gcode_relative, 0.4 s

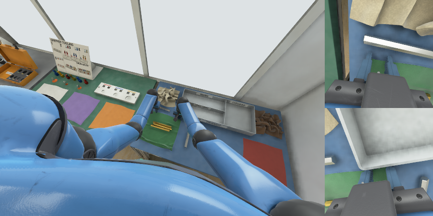R 547 21 13, 0 0 -100, -3 -100 0, 32. L 556 231 13, 1 0 -100, -3 -100 0, 32. Base. Camera 93 19 896, 49 15 -86, 29 -96 0

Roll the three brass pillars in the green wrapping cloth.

T1 G91 G1 X0.4 Y3.9 Z0.0 A0.1 B-0.1 C0.0 S20.3
T2 G91 G1 X0.1 Y-3.9 Z0.0 A0.0 B0.0 C0.0 S20.2
